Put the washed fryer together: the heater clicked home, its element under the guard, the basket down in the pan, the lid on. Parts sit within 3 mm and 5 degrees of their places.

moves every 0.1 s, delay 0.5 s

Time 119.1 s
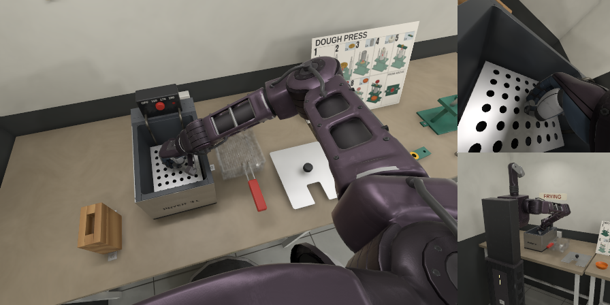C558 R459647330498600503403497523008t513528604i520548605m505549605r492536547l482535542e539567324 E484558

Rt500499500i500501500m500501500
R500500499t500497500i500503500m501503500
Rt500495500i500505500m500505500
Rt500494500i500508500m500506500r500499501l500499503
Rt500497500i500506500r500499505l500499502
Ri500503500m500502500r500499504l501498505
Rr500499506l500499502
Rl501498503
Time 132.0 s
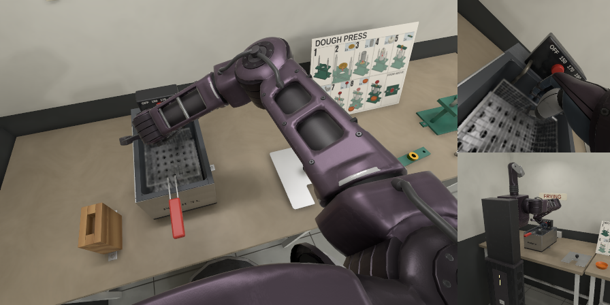C558 R453633350503600508482493598012t512527605i520552606m505552606r492534554l482533549e516558322 E484558

hold
Rm500499500
B499500500
B490500499
B476499498
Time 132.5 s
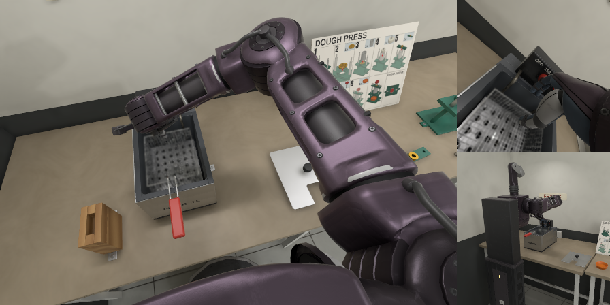C558 R453624350503600508482493598052t513508605i520571606m505574605r492534555l482532550e517551323 E484558

B463499497
B461499497
B469499498
B486499499
hold
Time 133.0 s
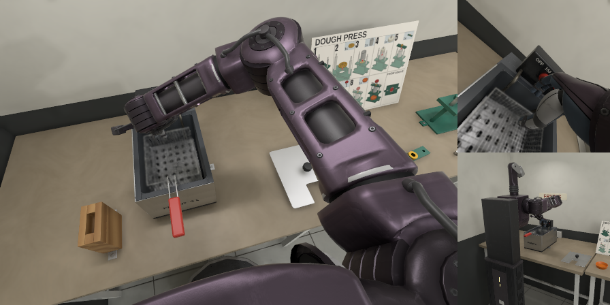C558 R453624349503600507482493598052t513507605i520571606m505572605r492534555l482532550e518551322 E484558

hold
hold
hold
hold
hold
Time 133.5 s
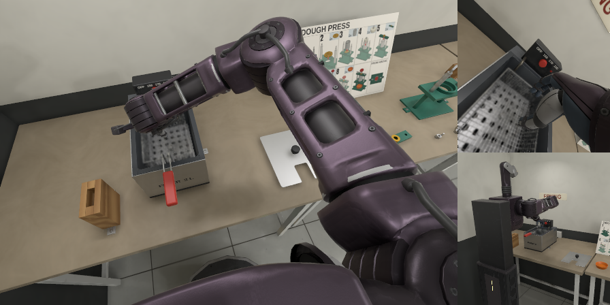C557 R453623351503600509482492598052t513507605i520571606m505572605r492534555l482532550e516552326 E484558

hold
hold
hold
R500499498
R501498498
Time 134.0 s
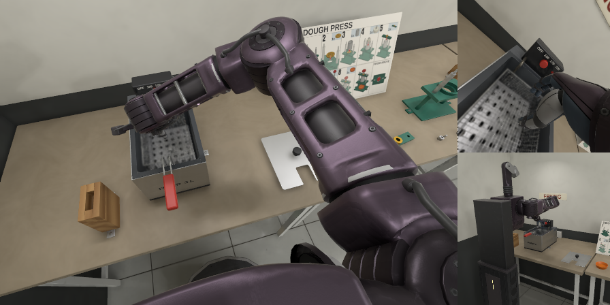C558 R453623350503600508482493598052t513507605i520571606m505572605r492534555l482532550e517551324 E484558

R508493499
R519488500
R538488501499499500500
R554492501
R565495500498498501500
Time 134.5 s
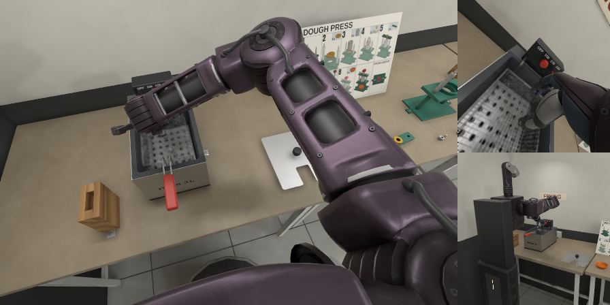C558 R453624349503600508482493598052t513507605i520571606m505572605r492534555l482532550e517551323 E484558

R569496500498498501500
R569499500498498500500
R569503500499498500500
R568508500498498500500e568506479
R566513500e569517472
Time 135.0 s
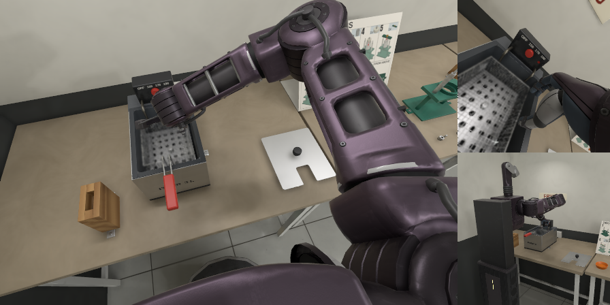C558 R470619350503600507481493598052t513507605i520571606m505572605r492534555l482532550e531547325 E484558

R567518501498499500500e566522466
R566523501499498500500e560523460
R564525501499498500500e549518461
R563529500499499500500e541517461
R561531501499499500500e532514465
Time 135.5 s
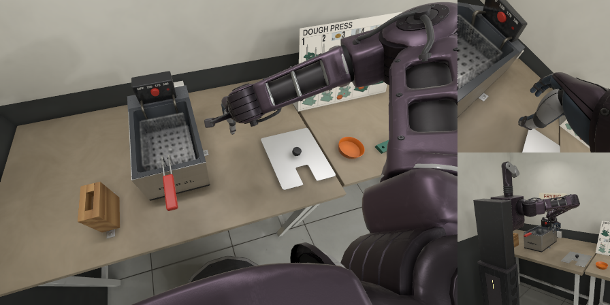C558 R504621351501600504478496597052t513507605i520571606m505572605r492534555l482532550e565546320 E484558

R561532501499499500500e525512469
R556531501499498500500e518508476
R548530501e510508485
R529526500e504510492
R513522500499500500500e500512497
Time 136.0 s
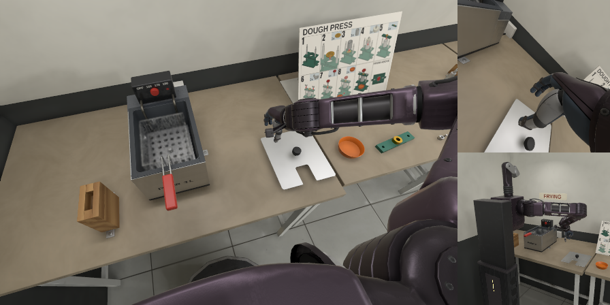C558 R536633351500600502475498597052t513507605i520571606m505572605r492534555l482532550e592555302 E484558

R503514499e498508501
hold
hold
hold
hold
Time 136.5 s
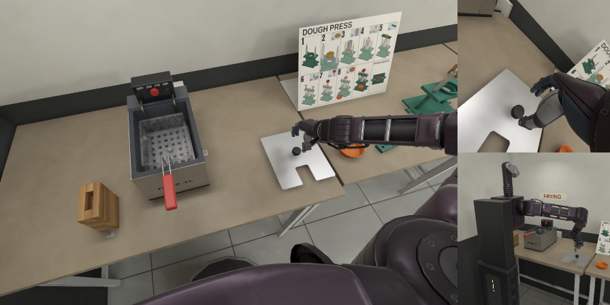C558 R559648352500600501473500596052t513507605i520571606m505572605r492534555l482532550e600560292 E484558

hold
R498499501
hold
R499499501
hold
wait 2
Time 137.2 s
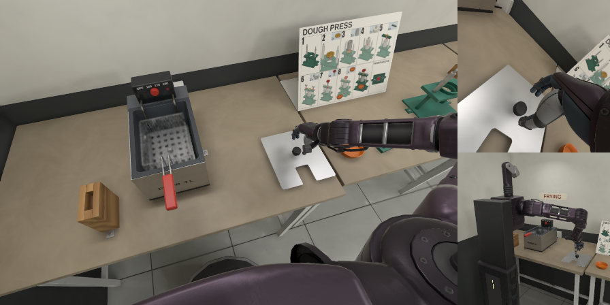C558 R559651352500600500473500596052t513507605i520571606m505572605r492534555l482532550e599562292 E484558

R499511499t500504500i500496500m500495500
R499522499501500500500
R499527498i500496500m500495500e494521501
R500523499t500504500i500495500m500495500e495520499
R500514499t500504500i500495500m500495500
Rt500504500i500495500m500495500
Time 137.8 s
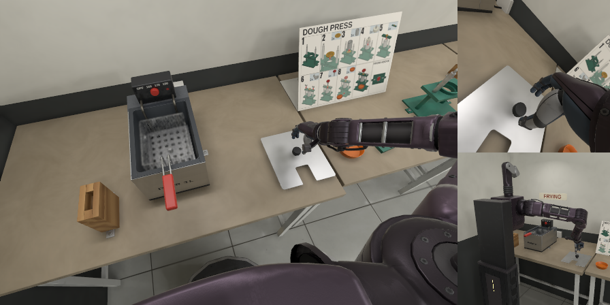C558 R559650352500600500473500596052t513507605i520571606m505572605r492534555l482532550e599562292 E484558

R499500499t500504500i500494500m500495500
Rt500505500i500494500m500495500
Rt500505500i500494500m500495500
Rt500505500i500494500m500495500
Rt499505500m500495500
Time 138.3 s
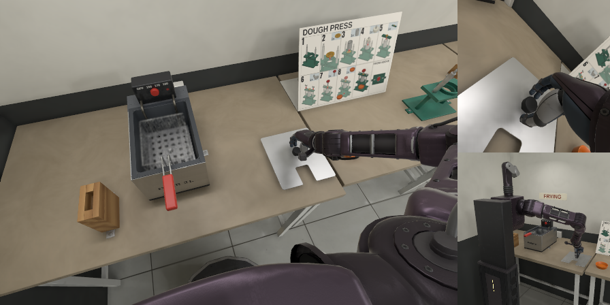C558 R559661352500600500473500596039t513513605i520564606m505564605r492534555l482532550e597570293 E484558

Rt500504499i500497499m500498499
Rt500512497i499495498m500496498r500500499l500501498
Rt501518495i499492497m500493497r500500497l501500498
Rt501519494i499491497m499492496l501500498
Rt502519494i499490497m499491496r500500498l501500498
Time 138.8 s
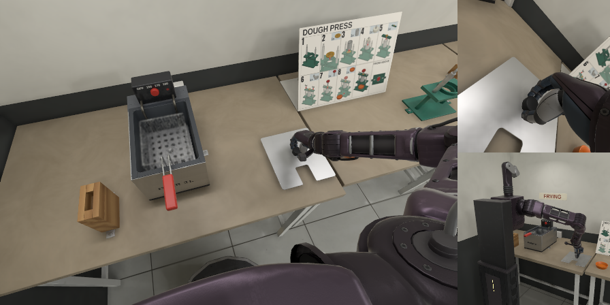C558 R559661352500600501473499596026t513519605i520557606m505557606r492534555l482532550e597570293 E484558

Rr500500498l501500498
Ri498490497m500491497r500500498l500500498
Rr500500498l500500498
R498492499
R498479499r500500498l500501498e507490495
R489467499e509486493
R473460498
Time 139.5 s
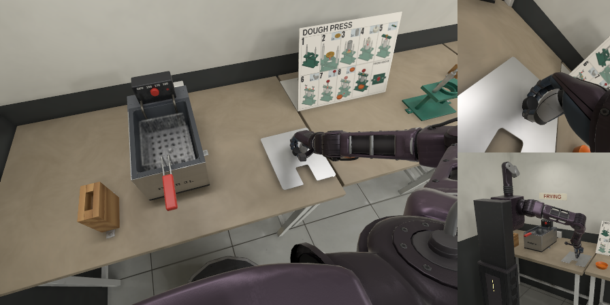C558 R559661352500600501473499596022t513521604i521555605m505556605r492533552l483533547e597570293 E484558

R459458497r500501499l500501499
R453458496
R452460496
R452461496
R451461496t501519495r500501499
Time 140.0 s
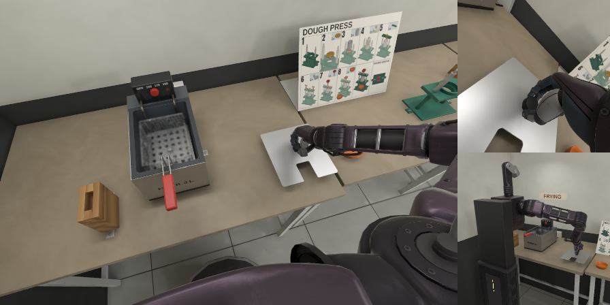C558 R557653352500600501473499596022t513521604i520555605m505556605r492533549l482534544e599567291 E484558

R451462496
R450464496e475493527
R447466495e468491531
R445469495e463491532
R444474495r499501499e458492531
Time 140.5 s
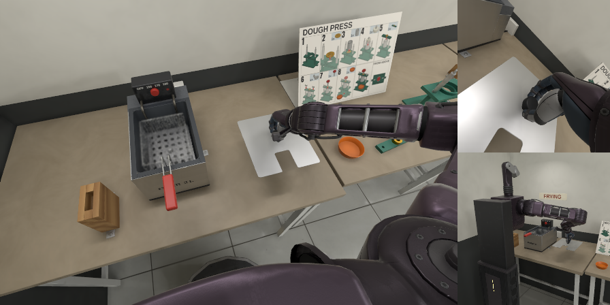C558 R534633350500600501473499596022t513521604i520555605m505556605r492534548l482535543e596563296 E484558

R443478495e451485531
R441483495499500500500e445476530
R439487495e439470527
R440492495e436470519
R440495494e435470513
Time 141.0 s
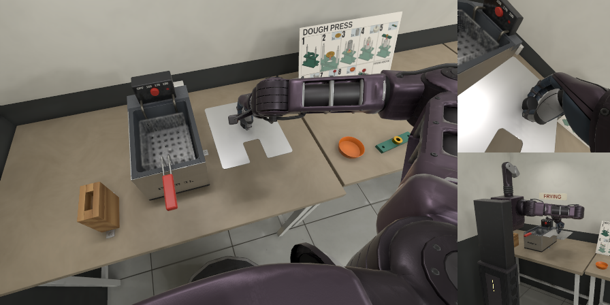C558 R509616348500600501473499596022t513521605i520555605m505556605r492535547l482535543e583560310 E484558

R440498494e433474507
R440500494e433482501
R443502495501500500500e440495497
R456509495e456508496
R475515497e473513497
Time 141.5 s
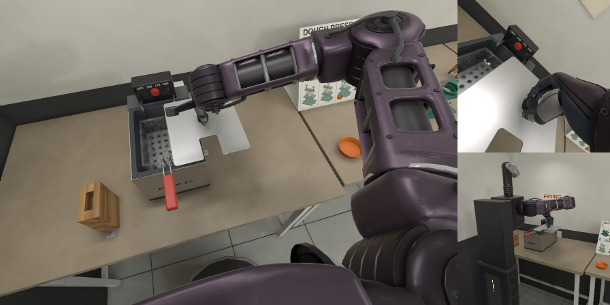C558 R480611346500600499473501596022t513521605i520555605m505556605r491536547l482535543e555549323 E484558

R491516498
hold
hold
R500499498
hold
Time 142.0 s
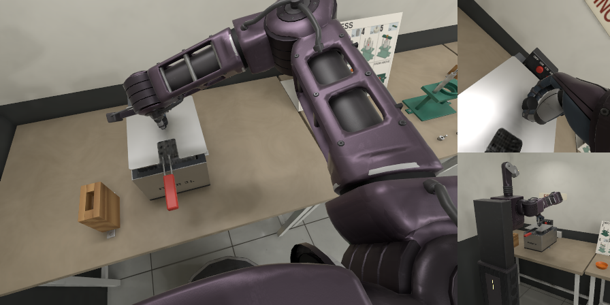C558 R454613344501600500473500596022t513521605i520555605m505556605r491536547l482535543e525543324 E484558

hold
hold
hold
R501499498
hold
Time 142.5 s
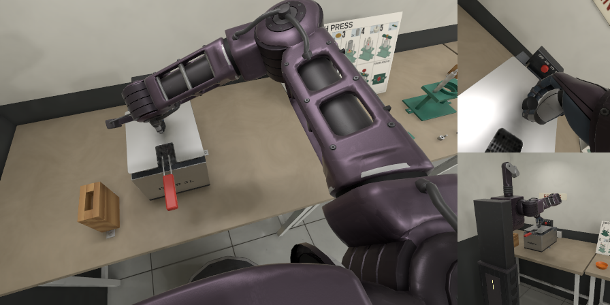C558 R453616344500600500473500596022t513521605i520555605m505556605r491536547l482535543e522546324 E484558

hold
hold
R499503499500501499500
R499508500
R499513499
R499514499
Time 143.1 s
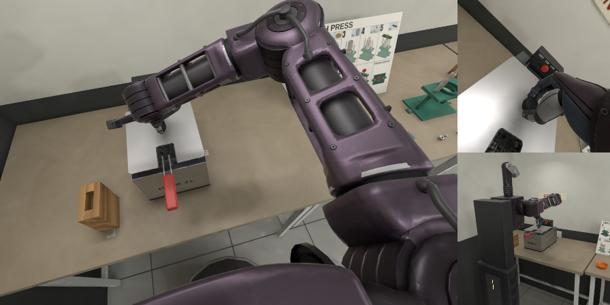C558 R453616344500600500473500596022t513521605i520555605m505556605r491536547l482535543e522546324 E484558

R499510498
hold
hold
hold
Rt501510498i499495499m500496499
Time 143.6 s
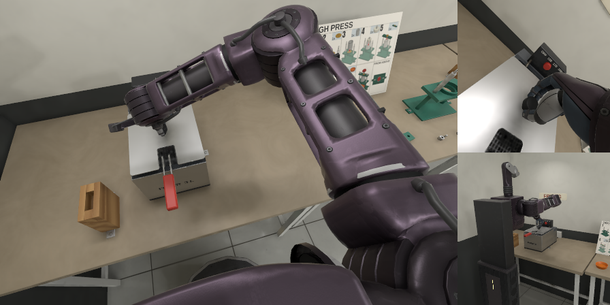C558 R453620344501600500474500597022t513521605i520555605m505556605r491536547l482535543e521548324 E484558

Rt500501500i500500501m500499500
Rt500498500i500502500m500502500
Rt500496500i500504500m500504500
Rt500495499i500506499m500506499r500500501l500500501
Rt500497500m500505500r501497503l500499503
Rt500499500r500498505
Rt500501500r500499503l501499504
R500494499r500500502l501499503
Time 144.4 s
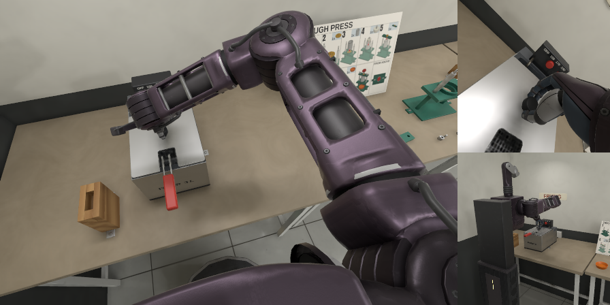C558 R453622344501600500474500597026t513518605i520557606m505557605r491536547l482535543e521550324 E484558

R500484499r500500502l501499503
R502471497
R505460493r500500502
R511455488r500500502l500500501
R518456482e518457496
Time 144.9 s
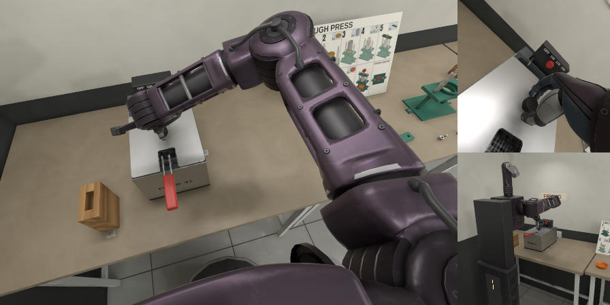C558 R453622344501600500474500597035t513515605i520562605m505563605r491534551l482533547e521550324 E484558

R523460479e517448491
R524464478e516450488
R520470480r500500501e514458487
R515477485e510468488
R509486491
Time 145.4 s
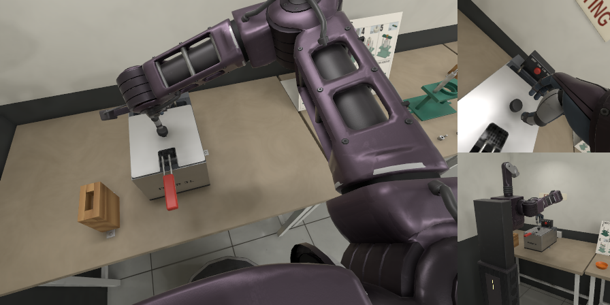C558 R456606342501600500474500596034t513516604i520562605m505563605r492533554l482533550e525540324 E484558

hold
hold
hold
hold
hold
